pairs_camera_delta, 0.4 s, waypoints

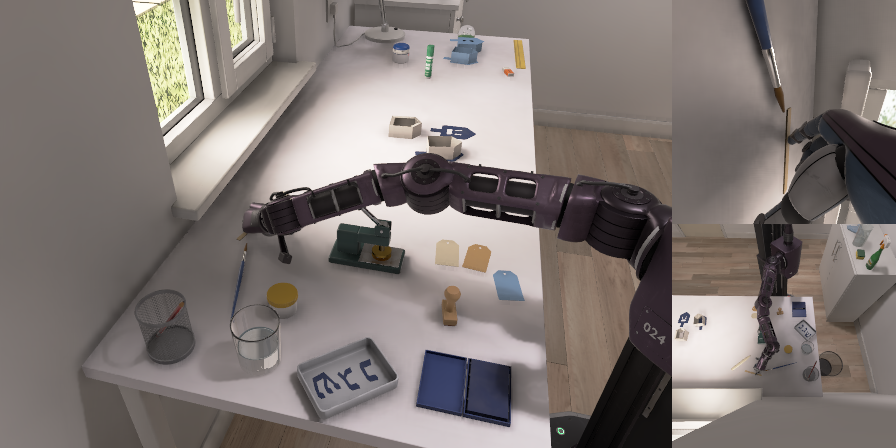R -150 13 1184, 21 14 97, -97 -8 22, 61, tips 13 -11 103, 13 89 104, 6 37 62, -8 33 55, -18 32 49. Camera 737, -1 -80 -60

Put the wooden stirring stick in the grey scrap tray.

position x=+7 y=-2 z=+5 rotation rx=+0.1 ry=+2.3 rz=+1.1 grip=-1 thumb thumb_x=+0 thumb_y=+0 thumb_z=+0 index index_x=+2 index_y=-3 index_z=+1 middle middle_x=+0 middle_y=+0 middle_z=+0 ring ring_x=+0 ring_y=+0 ring_z=+0 little little_x=+0 little_y=+0 little_z=+0
